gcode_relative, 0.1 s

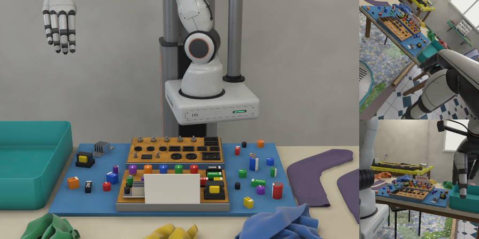R -22 -460 250, 0 0 -100, 100 0 0, 136, tips 21 -16 175, 30 148 177, 6 149 178, -18 150 173, -40 147 146. Base. Camera 1850 -422 684, -91 17 -37, 19 98 -1

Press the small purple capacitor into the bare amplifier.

G91 G1 X0.0 Y0.0 Z-13.6
